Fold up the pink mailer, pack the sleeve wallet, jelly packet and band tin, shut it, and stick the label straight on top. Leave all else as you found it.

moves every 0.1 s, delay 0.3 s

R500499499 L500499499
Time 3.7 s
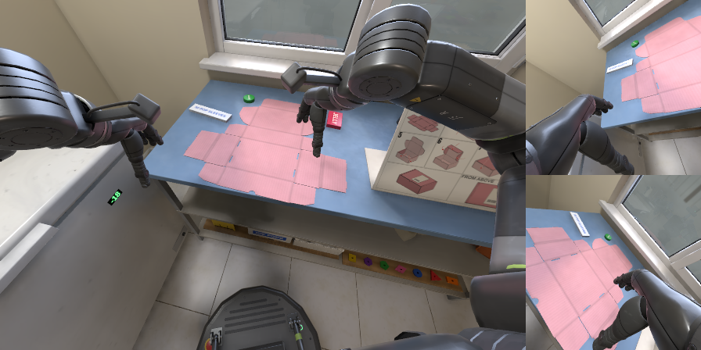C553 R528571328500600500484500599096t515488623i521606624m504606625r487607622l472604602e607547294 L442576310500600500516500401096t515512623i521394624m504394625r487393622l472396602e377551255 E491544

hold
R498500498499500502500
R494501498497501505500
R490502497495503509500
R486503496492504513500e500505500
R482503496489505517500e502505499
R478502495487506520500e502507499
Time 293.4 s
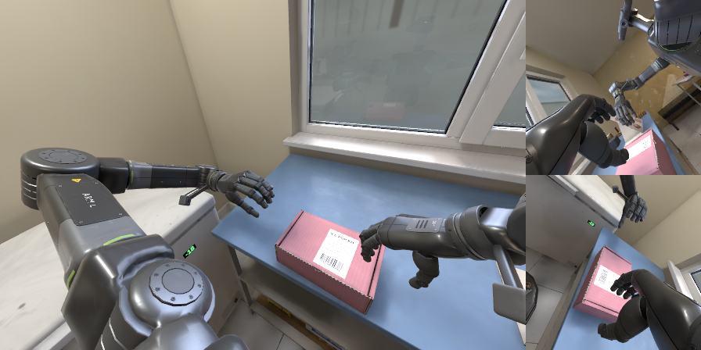C534 R552593292503600503431500572062t515509625i521585626m504585625r487585622l473586610e606553210 L487585330571556457458583538062t515492624i521415625m504415626r487414622l473411609e402540313 E554529

R500499500
hold
hold
hold
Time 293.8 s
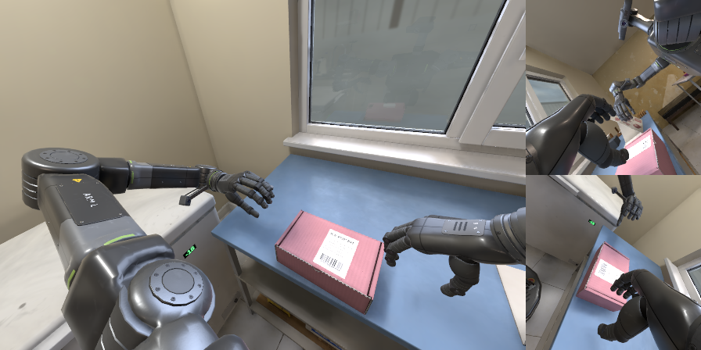C534 R558591289503600503430500572062t515508625i521585626m504585625r487586622l473588609e608553203 L487585331571556457458583538062t515492624i521415625m504415626r487414622l473411609e402541314 E554529

hold
hold
hold
hold
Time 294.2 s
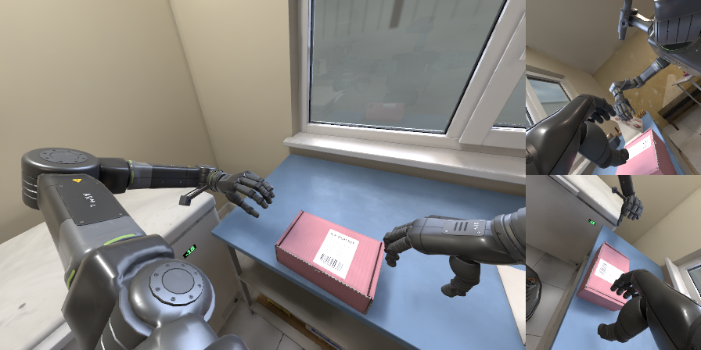C534 R558591289503600502431500572062t515508625i521585626m504585625r487586622l473588609e609553203 L487585331571556457458583538062t515492624i521415625m504415626r487414622l473411609e402541314 E554529

hold
hold
hold
hold
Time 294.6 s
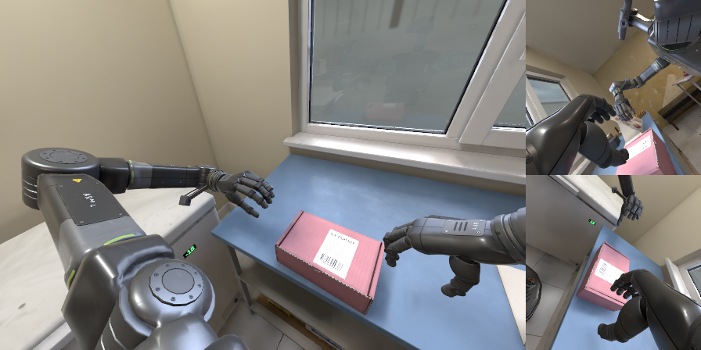C534 R558591289503600502431501572062t515508625i521585626m504585625r487586622l473588609e609553203 L487585331571556457458583538062t515492624i521415625m504415626r487414622l473411609e402541314 E554529

hold
hold
hold
hold
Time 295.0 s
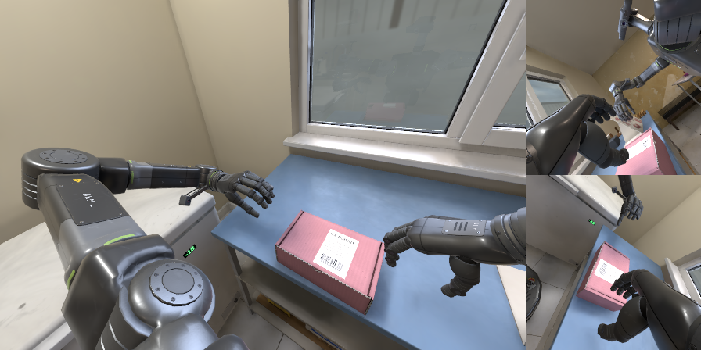C534 R558591289503600502431501572062t515508625i521585626m504585625r487586622l473588609e609553203 L487585331571556457458583538062t515492624i521415625m504415626r487414622l473411609e402541314 E554529

done
